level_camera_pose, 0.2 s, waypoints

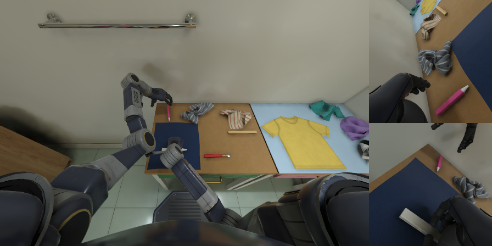R -61 652 276, 0 100 0, 0 0 100, 6, tips 18 32 107, 18 60 109, 6 44 65, -10 42 57, -22 41 53. L -145 564 542, -3 97 25, -99 0 -14, 96, tips 15 12 123, 21 -106 124, 4 -106 125, -13 -107 122, -28 -104 102. Base. Head 0 54. Camera 1447, 0 82 58, 100 0 0
R485663319500600500500500600006t500500500i500500500m500500500r500500500l500500500 L464641386497597525401500486096t500500500i500500500m500500500r500500500l500500500 B500500500 E500500

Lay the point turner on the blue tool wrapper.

R485665319500600500500500600000t500502499i501494498l501500500 L464641386496597525401500486096 E499500
